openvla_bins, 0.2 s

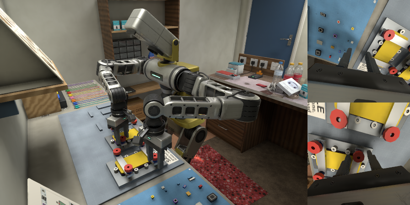R -141 159 870, 3 91 42, -52 37 -77, 47. L 6 201 668, 3 91 41, -67 -29 68, 41. Base. Camera 1425, -3 -91 -42

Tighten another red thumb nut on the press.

128 121 125 126 54 93 108 128 128 128 128 128 128 95 128 128 128
